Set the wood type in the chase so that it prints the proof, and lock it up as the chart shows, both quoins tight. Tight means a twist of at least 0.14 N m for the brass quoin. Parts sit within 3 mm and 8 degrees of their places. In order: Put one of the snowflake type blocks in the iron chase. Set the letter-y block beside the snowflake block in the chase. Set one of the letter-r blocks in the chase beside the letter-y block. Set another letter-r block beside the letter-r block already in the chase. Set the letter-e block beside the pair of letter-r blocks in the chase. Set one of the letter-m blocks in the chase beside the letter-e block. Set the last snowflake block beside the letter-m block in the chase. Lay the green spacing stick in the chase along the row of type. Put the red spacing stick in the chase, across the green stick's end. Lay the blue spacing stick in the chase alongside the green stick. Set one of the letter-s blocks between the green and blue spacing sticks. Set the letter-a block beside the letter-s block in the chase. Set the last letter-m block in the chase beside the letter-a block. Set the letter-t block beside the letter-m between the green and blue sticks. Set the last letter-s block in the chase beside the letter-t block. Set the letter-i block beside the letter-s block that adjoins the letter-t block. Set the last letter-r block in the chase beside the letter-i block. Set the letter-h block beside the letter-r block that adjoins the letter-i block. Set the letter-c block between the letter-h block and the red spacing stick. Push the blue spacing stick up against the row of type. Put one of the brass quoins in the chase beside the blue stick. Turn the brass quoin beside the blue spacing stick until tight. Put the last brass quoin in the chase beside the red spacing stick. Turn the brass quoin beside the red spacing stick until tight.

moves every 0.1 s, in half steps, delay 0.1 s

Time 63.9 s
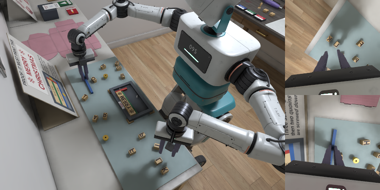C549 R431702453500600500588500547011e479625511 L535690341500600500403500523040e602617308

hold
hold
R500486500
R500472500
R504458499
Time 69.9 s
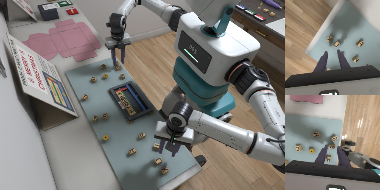C549 R476692478500600500589500546040e502624549 L535690341500600500403500523040e602617308

hold
R500510500500506500500
R500522500498508501500
R500526500
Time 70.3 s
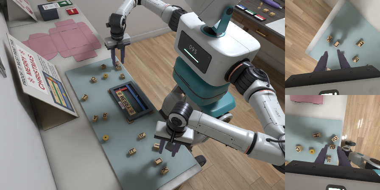C549 R476693478500600500589500545040e501624548 L535690341500600500403500523040e602617308

R502524499500502500500
R499520498
R500514500
R500506500
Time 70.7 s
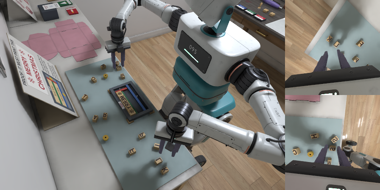C549 R476699478500600500591500542040e501625548 L535690341500600500403500523040e602617308

hold
hold
R500500500500500500483
hold
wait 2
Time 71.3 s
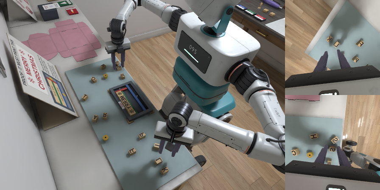C549 R476699478500600500591500542034e501625548 L535690341500600500403500523040e602617308

hold
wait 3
R500488500
R500472500
R502458496
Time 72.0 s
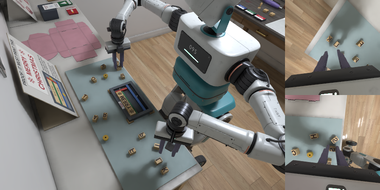C549 R476698478500600500591500542027e501625548 L535690341500600500403500523040e602617308

R506454488
R516466462500498500500
R526484433e456476451
R538496406502496499500
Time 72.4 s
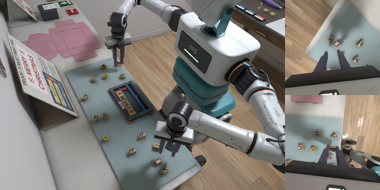C549 R478690474500600500590500543027e499623546 L535690341500600500403500523040e602617308

R544500388500496500500
R548500380499496498500
R549500379497496500500
R551500378497496500500e456482371
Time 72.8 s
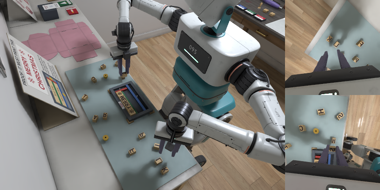C549 R485689454500600501589500545027e485617525 L535690341500600500403500523040e602617308

R551500378497496500500e469480368
R548500377497496500500
R546500379497496500500
R545500387497496500500
